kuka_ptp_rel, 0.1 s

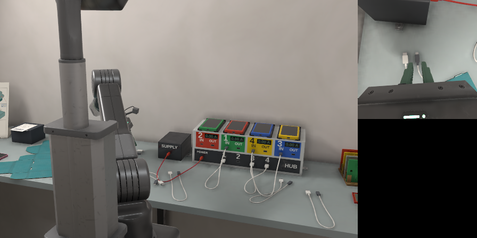R joints -35 68 42 -23 82 119, 695 269 45, 8 -41 -91, -98 -19 0, 19. Torso joints 451. Base. Camera -848 -440 641, 92 29 -27, 31 -95 1

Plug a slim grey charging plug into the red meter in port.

PTP_REL {A1 0.45, A2 0.18, A3 1.07, A4 0.01, A5 -1.54, A6 0.14}
